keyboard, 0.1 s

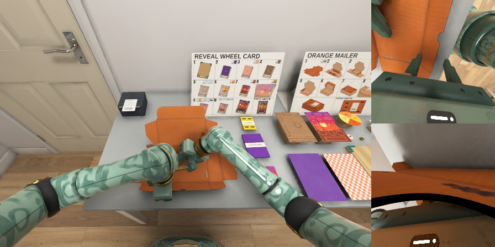R -33 576 275, -68 73 -2, 73 68 2, 0. L -63 542 153, 0 100 -1, 4 -1 -100, 54. Base. Head 0 51. Camera 591, 0 78 63, 100 0 0

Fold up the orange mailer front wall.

R> z5 L> f2 w6 x20
